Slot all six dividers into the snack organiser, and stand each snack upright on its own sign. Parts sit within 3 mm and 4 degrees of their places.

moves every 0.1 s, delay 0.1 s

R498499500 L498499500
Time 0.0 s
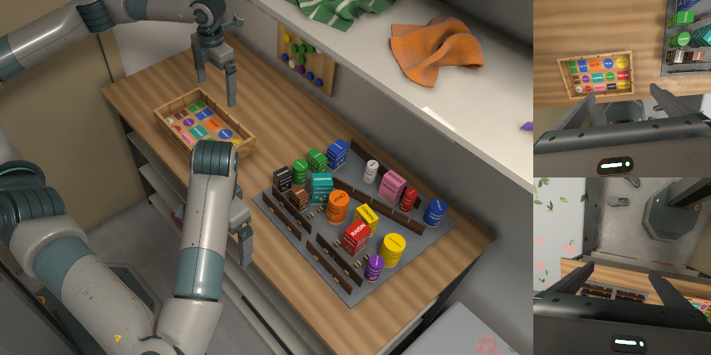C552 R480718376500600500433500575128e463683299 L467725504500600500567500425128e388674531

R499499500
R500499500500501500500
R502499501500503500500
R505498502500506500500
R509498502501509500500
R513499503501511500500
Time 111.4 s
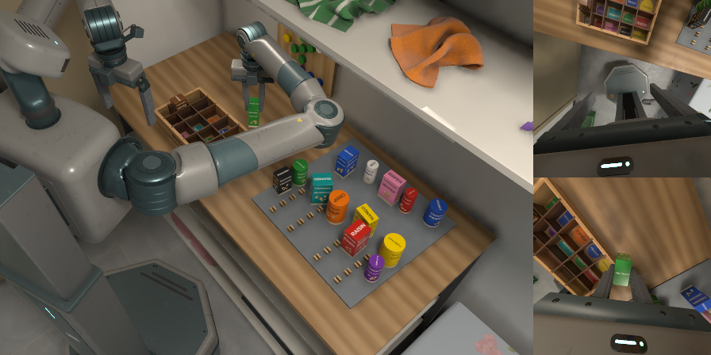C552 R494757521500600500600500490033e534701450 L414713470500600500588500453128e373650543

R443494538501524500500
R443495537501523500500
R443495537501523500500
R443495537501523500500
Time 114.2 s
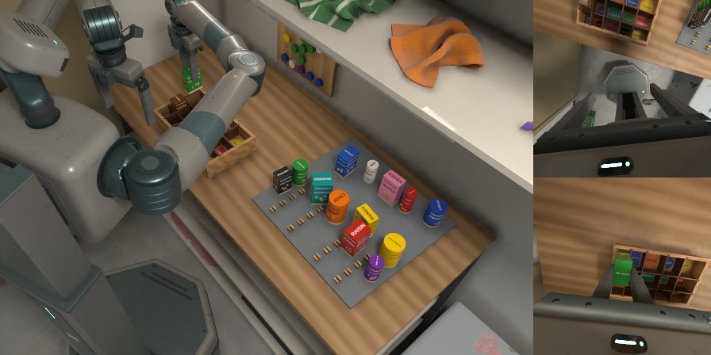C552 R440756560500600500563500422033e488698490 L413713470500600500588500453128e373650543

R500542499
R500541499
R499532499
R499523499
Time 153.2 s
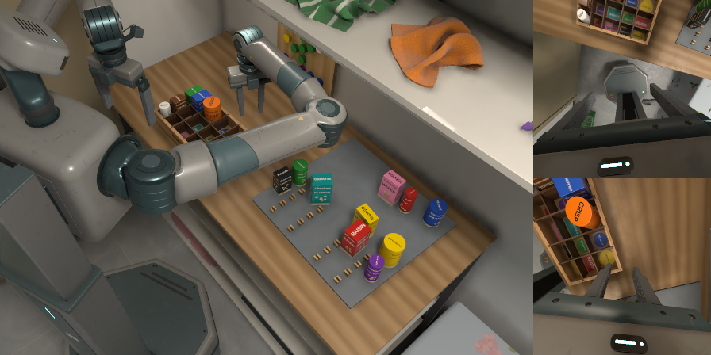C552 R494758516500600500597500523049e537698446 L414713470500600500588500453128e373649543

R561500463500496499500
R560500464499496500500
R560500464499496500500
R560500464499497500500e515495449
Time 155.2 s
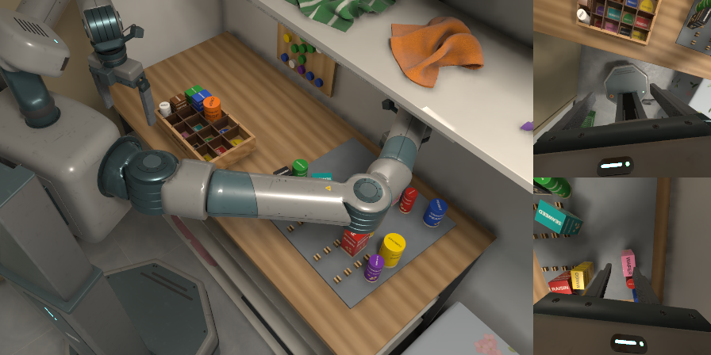C552 R597760454499600500590501543049e551693383 L414713470500600500588500453128e373649543

R534514479
R522519486
R512517492
R505510496
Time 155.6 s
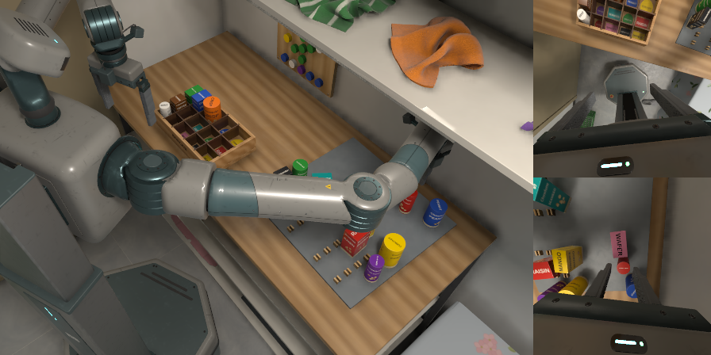C552 R608764448499600500589501545049e551694384 L414713470500600500588500453128e373649543

R501503499500499499500
hold
R498499500
hold
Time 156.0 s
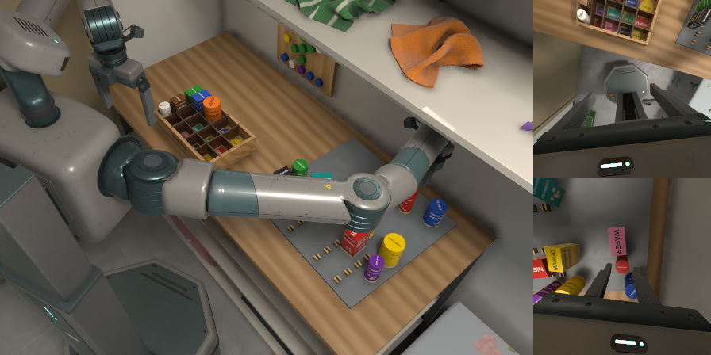C552 R610767447500600500589500545049e551695385 L414713470500600500588500453128e373649543

R498500500
R498508500
R498517501
R498523501
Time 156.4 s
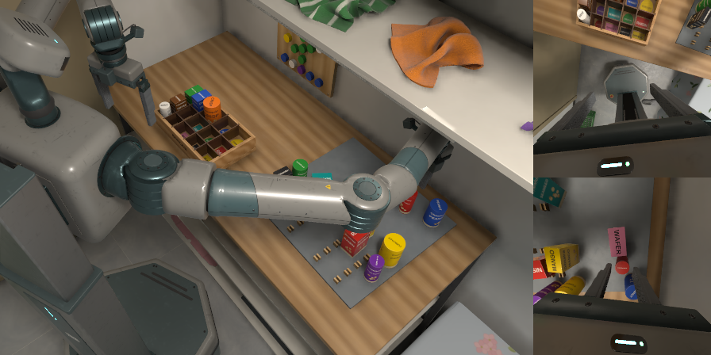C552 R609769447500600500589500546049e551695385 L414713470500600500588500453128e373649543

R498523500
R499515500
R499507499
hold
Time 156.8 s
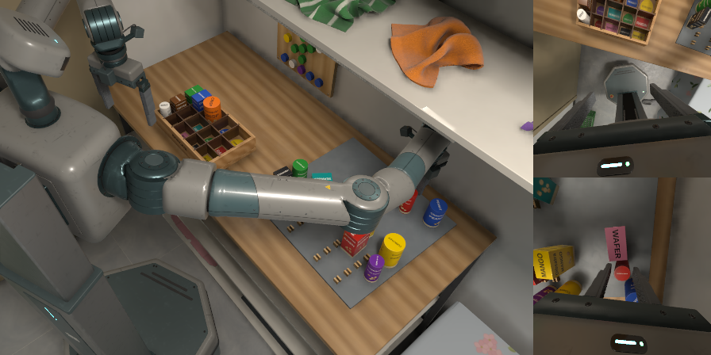C552 R609776447500600500589500546049e550698386 L414713470500600500588500453128e373649543

hold
R498498499500501500482
hold
hold
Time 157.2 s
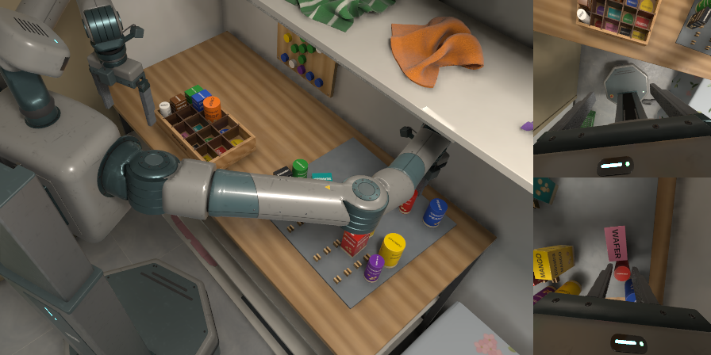C552 R609776447500600500589500545034e550698386 L414713470500600500588500453128e373649543

hold
R499496500
R499484500500500499497
R499468500
R498450500
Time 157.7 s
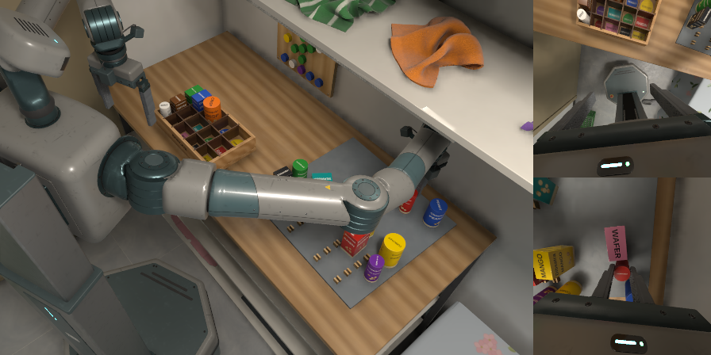C552 R609775447500600500589500545034e550698386 L414713470500600500588500453128e373649543

R498438499
R498433500
R498435500
R491449502
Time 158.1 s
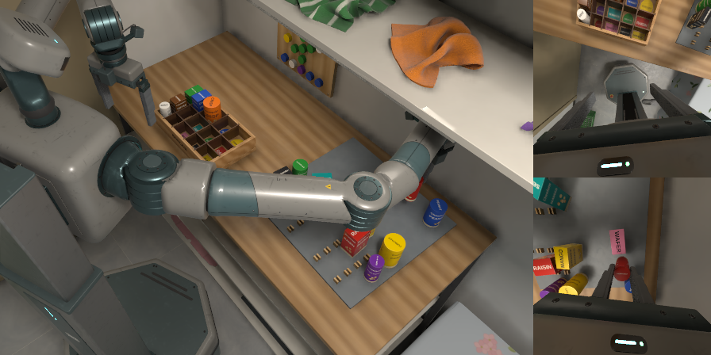C552 R609760447501600500589499545034e551692384 L414713470500600500588500453128e373649543

R482464506
R466480513
R452490520
R441497525
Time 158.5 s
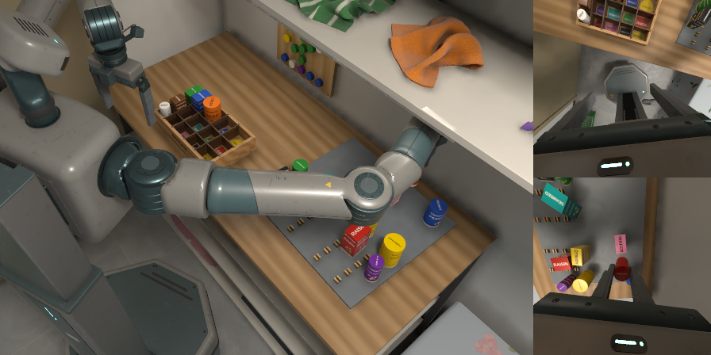C552 R605743449501600500589499545034e551688384 L414713470500600500588500453128e373649543

R436499527500500501500e500500497
R434500528e501499502
R434501528
R433502528
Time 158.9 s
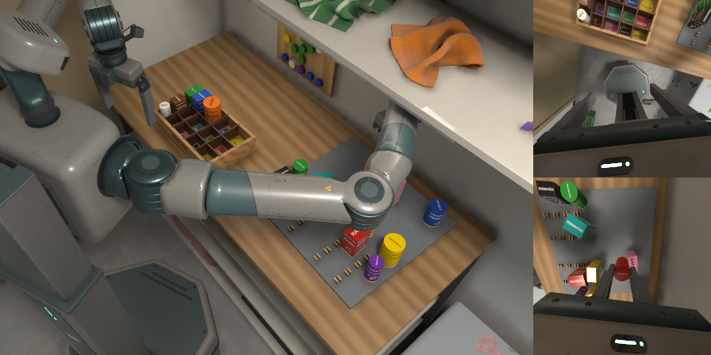C552 R585743458501600500589499545034e550688381 L414713470500600500588500453128e373649543

R433502528500501501500
R433502528
R434502528
R434502527
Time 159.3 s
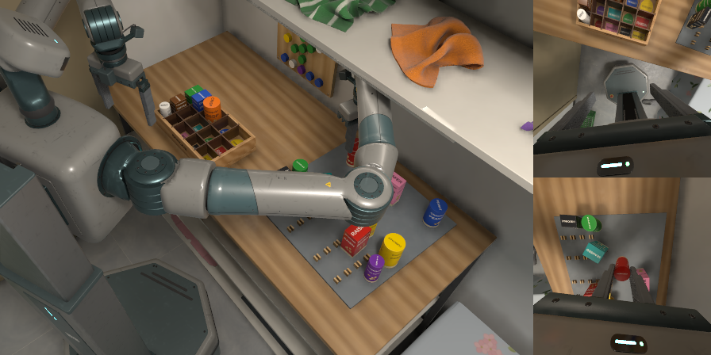C552 R564744468501600500590499544034e551689385 L414713470500600500588500453128e373649543

R434502528e501500530
R434502527e499501534
R435502527e498502539
R434502527500501501500e497502542
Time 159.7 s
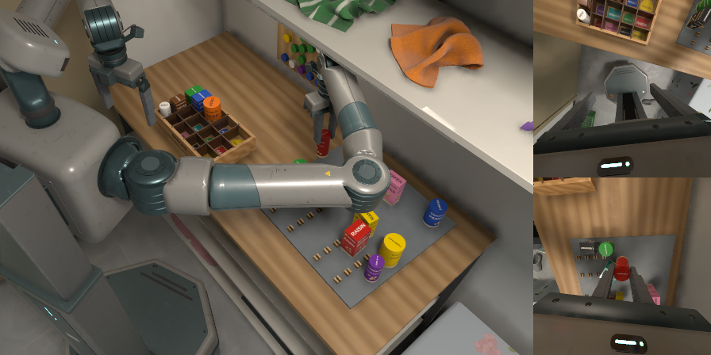C552 R542745478501600500590499544034e551690394 L414713470500600500588500453128e373650543

R435503527e495504545
R435502528e493505548
R435501528e491504550
R434501527
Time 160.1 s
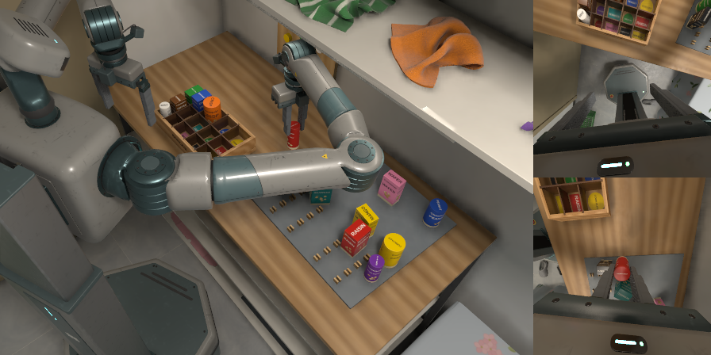C552 R521746487500600500590500543034e550690409 L414713470500600500588500453128e373649543

R434502527
R435501527501501500500
R435502527
R435502527
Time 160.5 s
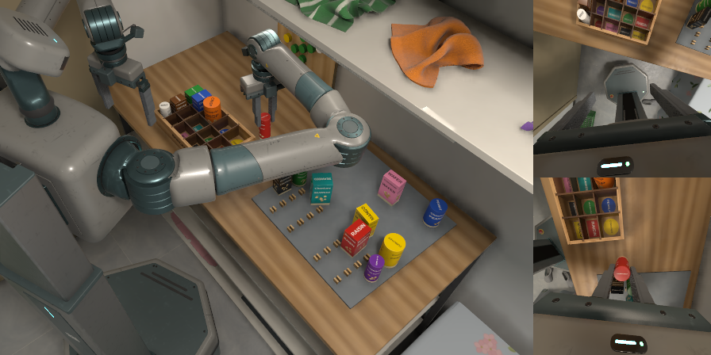C552 R499747497500600500590500543034e545691428 L414713470500600500588500453128e373649543

R435502527
R435502527e466500559
R434502527
R434502527
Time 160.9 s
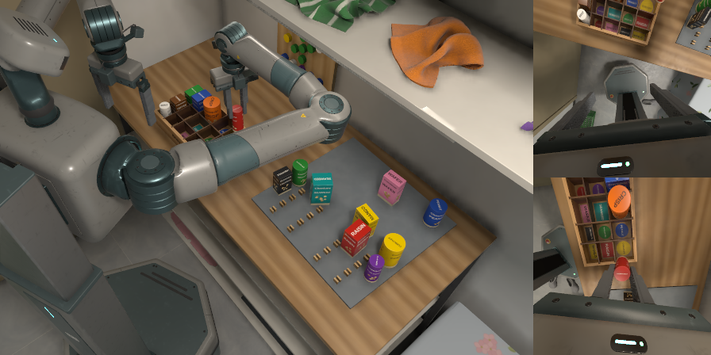C552 R481748506500600500591500542034e536692447 L414713470500600500588500453128e373649543

R435501527
R435502527500501500500
R435502527
R436502527
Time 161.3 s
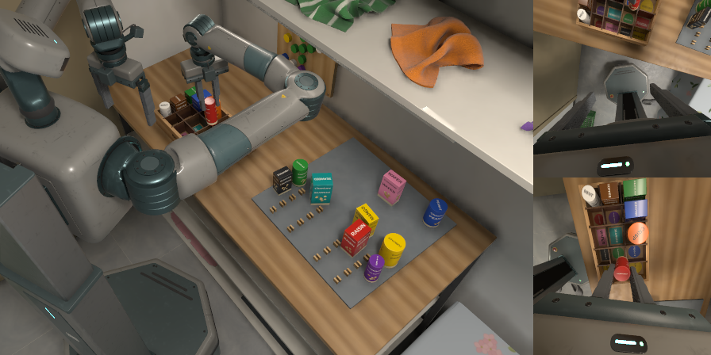C552 R457749517501600500591500542034e523692466 L413713470500600500588500453128e373649543

R437502526
R443502524
R450501521
R460501516
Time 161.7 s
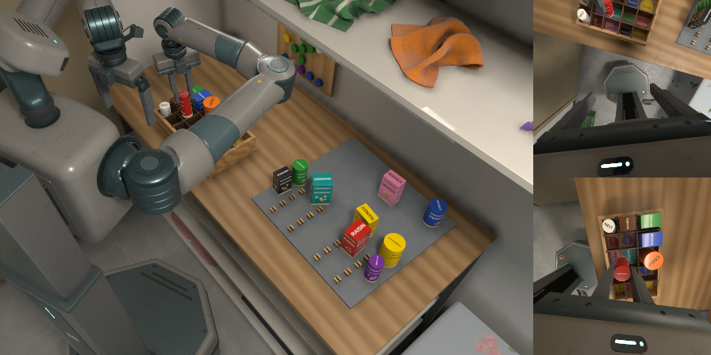C552 R438750525501600499591500541034e506693481 L413713470500600500588500453128e373649543

R470500512
R482500506
hold
hold
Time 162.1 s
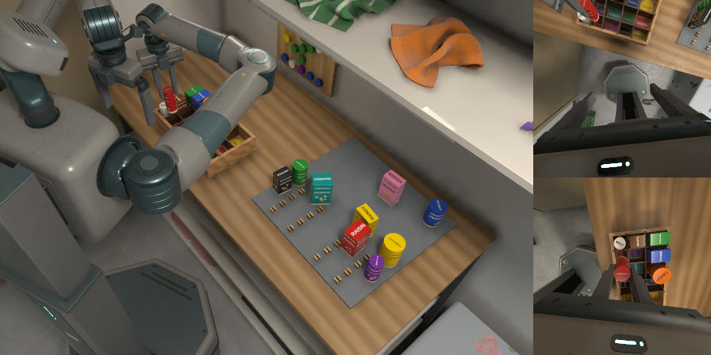C552 R425751531501600499591500541034e496693487 L413713470500600500588500453128e373649543

R500499499
hold
hold
hold
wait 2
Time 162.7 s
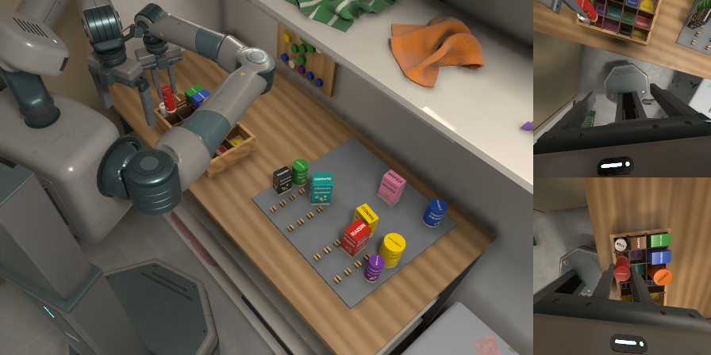C552 R424751531500600500591500541034e495693487 L413713470500600500588500453128e373649543

hold
R501509499500501500500
R501521499
R501534499
R501541499
R500543499
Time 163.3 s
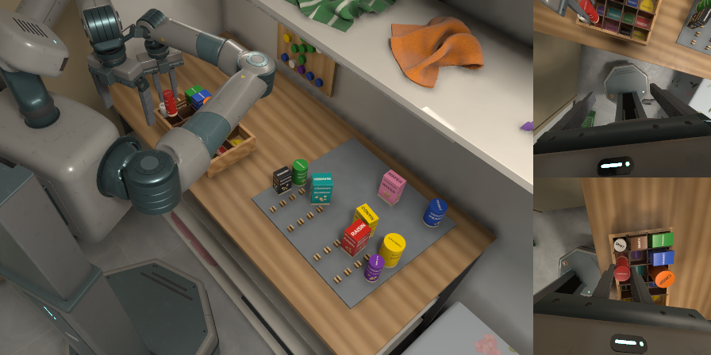C552 R424755531500600500591500540034e495696487 L413713470500600500588500453128e373649543

R500541498
R500532499
R500523498
R500512499
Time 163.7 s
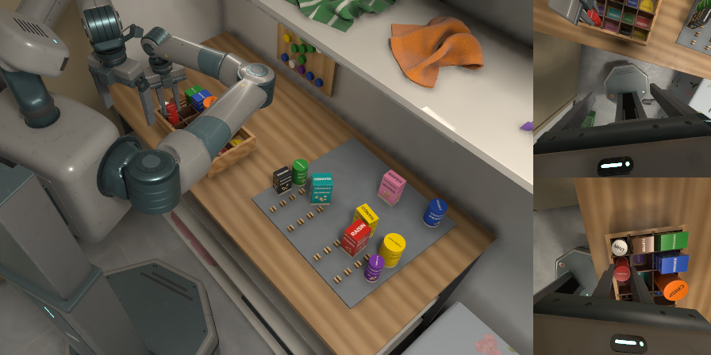C552 R425770531500600499591500540034e495704486 L413713470500600500588500453128e373649543

hold
hold
hold
R500499499500500500508
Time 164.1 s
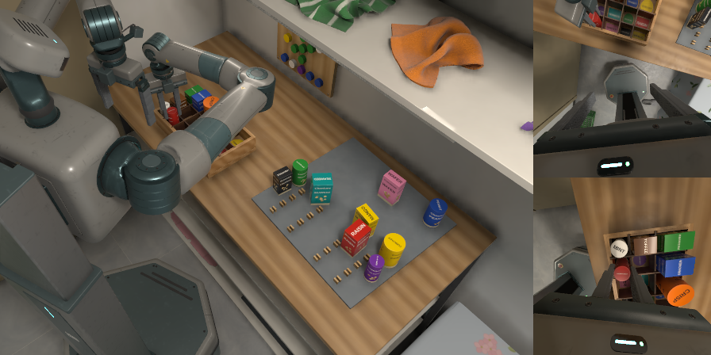C552 R425774531500600500591500540034e495706486 L413713470500600500588500453128e373649543

hold
hold
hold
R499497499
R499484499
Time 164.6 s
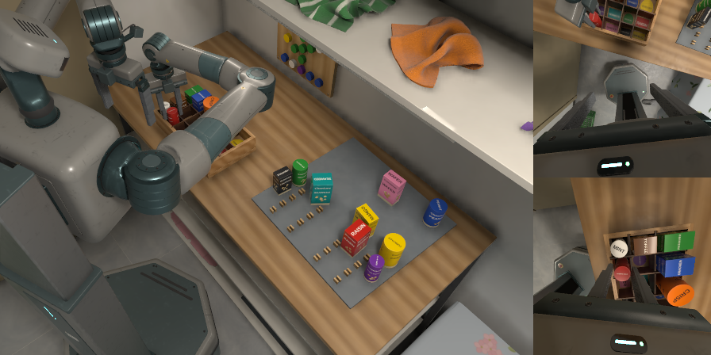C552 R425774531500600499591500540042e495706486 L413713470500600500588500453128e373649543

R500471499
R503462498
R508464495
R523474489500499500500
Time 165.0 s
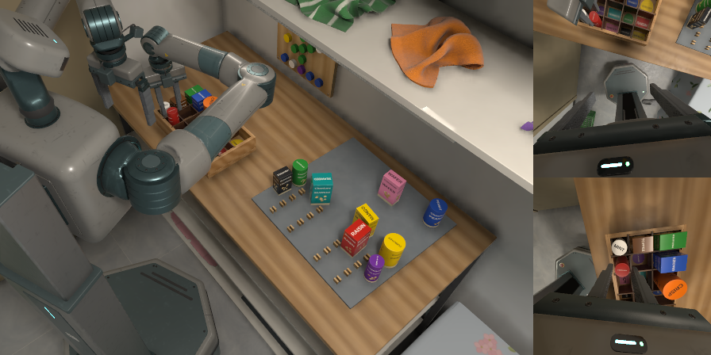C552 R425766531500600500591500540042e496702486 L413713470500600500588500453128e373649543

R539487483500498500507
R554496478500497500500
R562500474500497500500
R564500473500497500500
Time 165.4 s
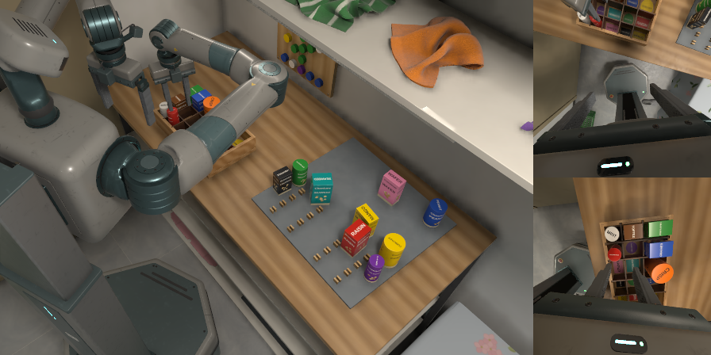C552 R435760527500600500591500542049e506699480 L413713470500600500588500453128e373649543

R564500472500497500500
R564500473500497500500
R564501473499497500500
R564501473499497500500
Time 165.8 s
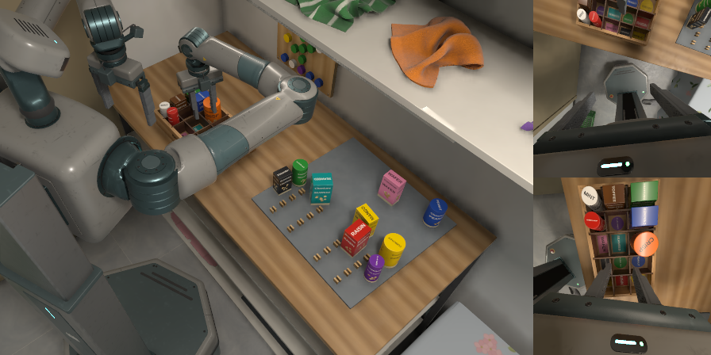C552 R454761519500600501589500545049e523699465 L414713470500600500588500453128e373649543

R564501473499497500500e538496447
R564501473500497499500
R564501473500497499500
R564501472500497499500
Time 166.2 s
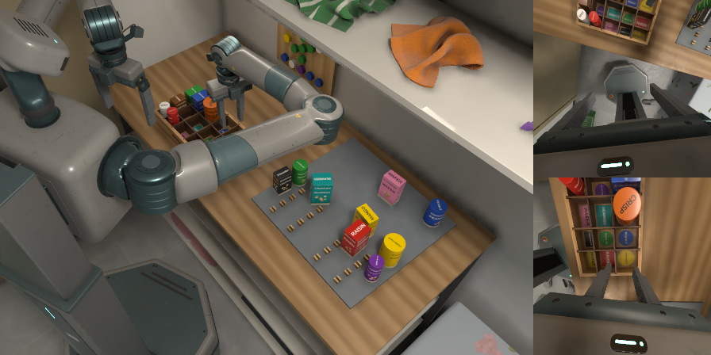C552 R476761510499600500588500548049e536698446 L414713470500600500588500453128e373649543

R564500473500497500500
R564500473499497500500
R564500473499497500500
R564500473500497499500
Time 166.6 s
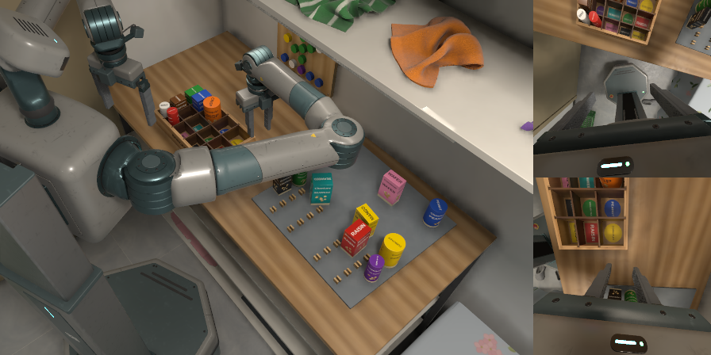C552 R501762499499600500586500552049e545697427 L414713470500600500588500453128e373649543

R563500473500497499500e512495451
R563500473500497499500e509495455
R563500473500497499500e507494458
R564501473500497499500e505496461
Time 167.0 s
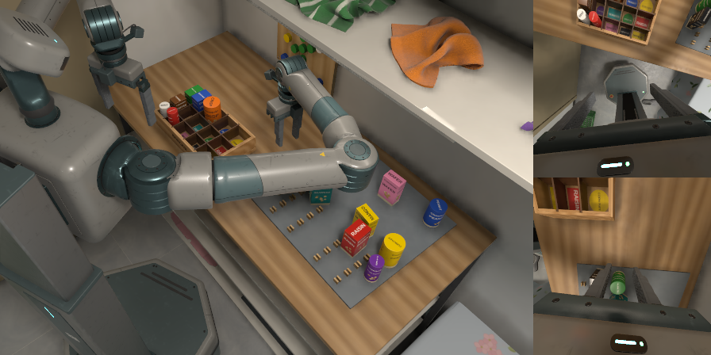C552 R522762490499600500584500555049e550696409 L414713470500600500588500453128e373649543

R564501473500497499500e504495463
R564500473500497500500
R564500473500497500500
R564499473500497499500
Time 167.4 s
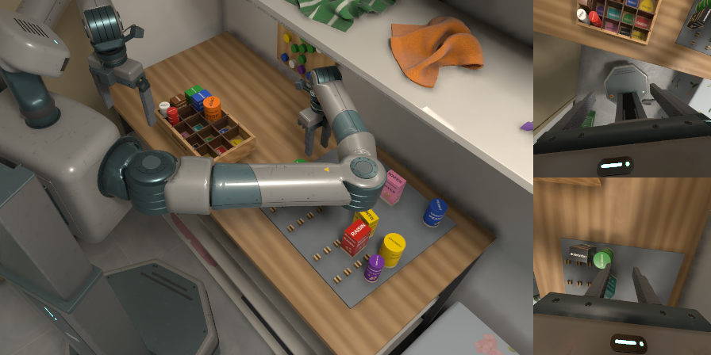C552 R544763481499600500582500558049e551694396 L414713470500600500588500453128e373650543

R564500473500497499500
R563500473500497499500
R563500474500497499500
R563500474500497499500
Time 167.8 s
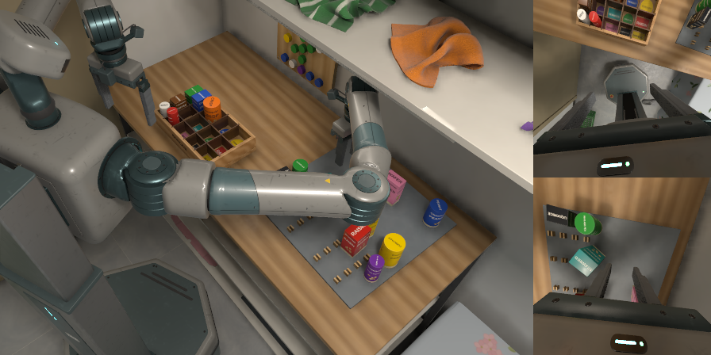C552 R566763472499600500579501561049e551694388 L414713470500600500588500453128e372650543

R562500474500497499500
R556500476500497499500e500497502
R549500479500497499500
R538499484
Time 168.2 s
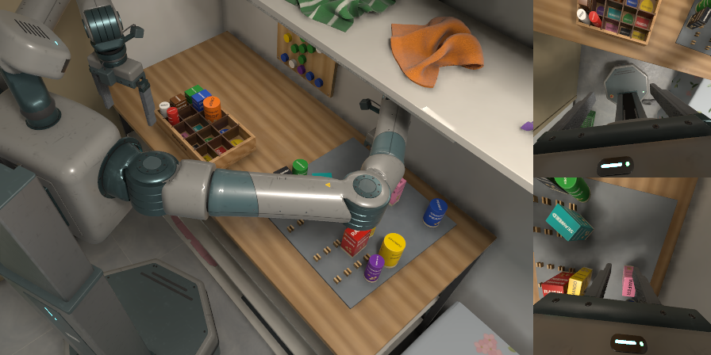C552 R587764463499600500577501564049e551694385 L414713470500600500588500453128e372650543

R528499488
R516499493
hold
R502498499
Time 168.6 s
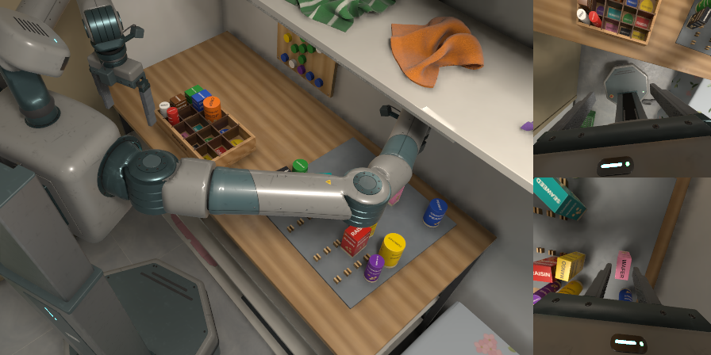C552 R598764458499600500576501565049e551693387 L414713470500600500588500453128e373649543

hold
hold
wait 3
R497498500
hold
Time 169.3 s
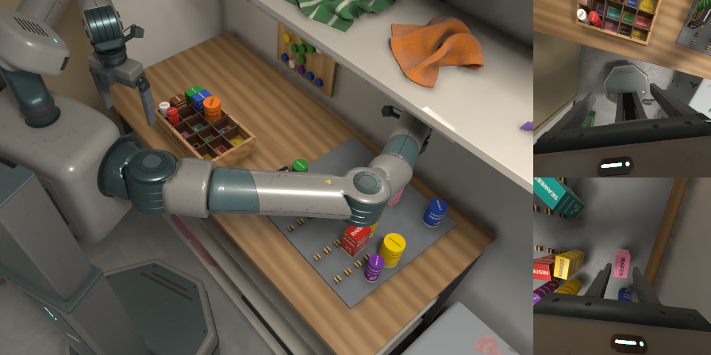C552 R599764458500600500576500565049e551693387 L414713470500600500588500453128e373649543

R497498500
hold
hold
R499508499
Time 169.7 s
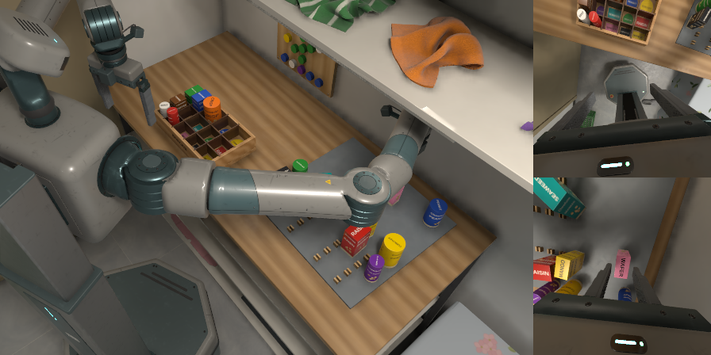C552 R598764458500600500576500565049e551693387 L414713470500600500588500453128e373649543

R499518499
R498525499
R498524500
R498515500
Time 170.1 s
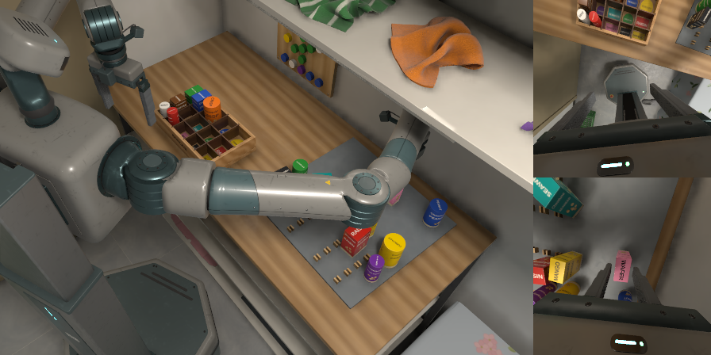C552 R598770458500600500576500565049e551695387 L414713470500600500588500453128e373649543

hold
hold
R499499499
R499499499500500500482
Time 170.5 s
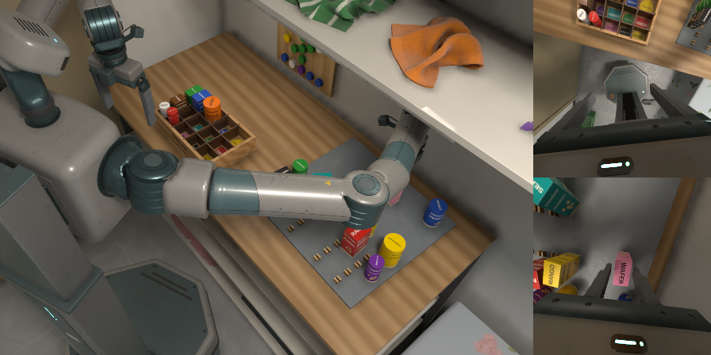C552 R598773458500600500576500565049e551696388 L414713470500600500588500453128e373649543

hold
hold
hold
R495492501500500499497
R489480503
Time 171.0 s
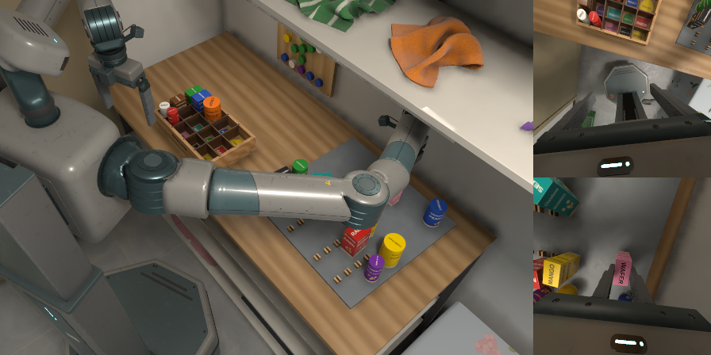C552 R598773458500600500576500565033e551696388 L414713470500600500588500453128e373649543

R477469507
R463463512
R449465517
R441469521
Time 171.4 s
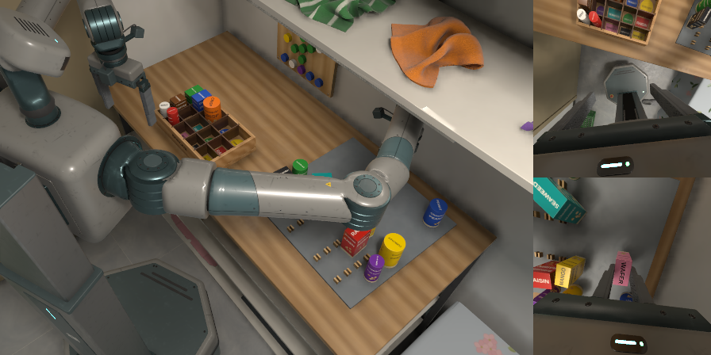C552 R593766460501600500576499565033e551694385 L414713470500600500588500453128e373649543

R438474521
R436476521500501501500e501493508
R436477522
R435477522
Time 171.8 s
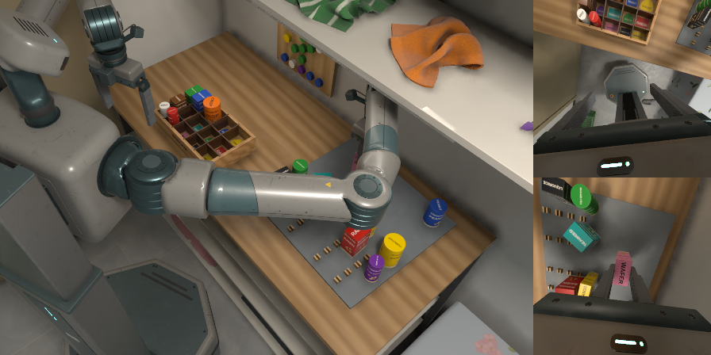C552 R573757467501600500576499565033e551692385 L414713470500600500588500453128e373649543

R435478522
R435479522
R435482522
R434485523e500495533
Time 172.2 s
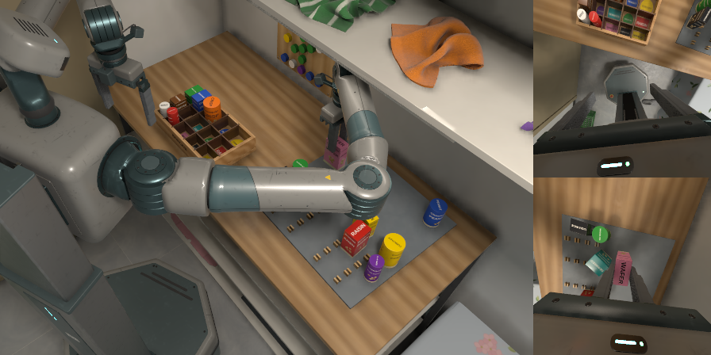C552 R552749475501600500577499564033e551690390 L414713470500600500588500453128e373649543

R434490523
R433494522
R433496523
R433497522
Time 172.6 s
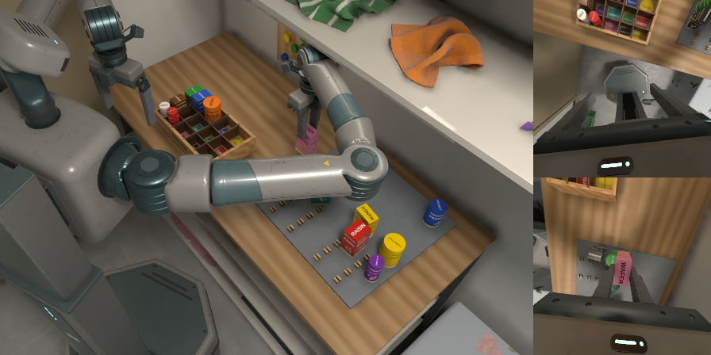C552 R531746483501600500577499564033e551689402 L414713470500600500588500453128e373649543

R433498523
R433498523500501501500
R433498523e485497555
R433498522
